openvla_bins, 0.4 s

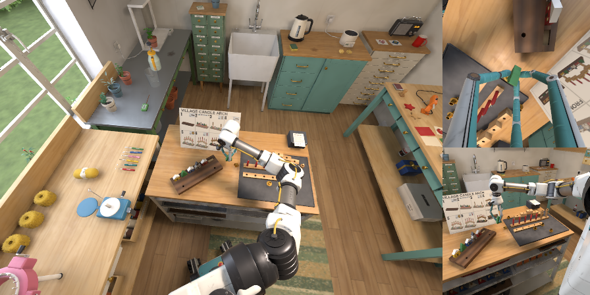R 51 64 1229, 0 56 83, -3 -83 56, 17, tips 0 -20 200, 10 7 200, -10 7 199. Base. Camera 1174, 0 -56 -83

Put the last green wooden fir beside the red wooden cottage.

72 122 146 129 97 80 2 128 128 128 128 128 128 128 128 128 128 128 128
